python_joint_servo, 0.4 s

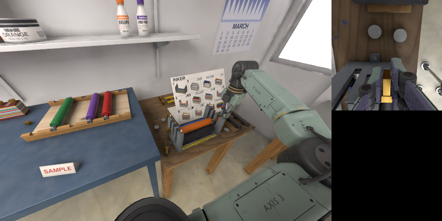R joints 91 104 -82 77 -78 101 70, 591 -452 950, 0 1 -100, -99 -14 0, 10. Torso joints 614. Base. Head -15 39. Camera 238 -23 1354, 74 -21 -64, -27 -96 0
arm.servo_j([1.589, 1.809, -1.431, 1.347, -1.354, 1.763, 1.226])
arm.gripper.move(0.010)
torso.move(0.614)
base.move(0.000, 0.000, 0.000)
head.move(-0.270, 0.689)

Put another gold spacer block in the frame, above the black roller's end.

arm.servo_j([1.604, 1.769, -1.460, 1.389, -1.380, 1.718, 1.245])
arm.gripper.move(0.000)
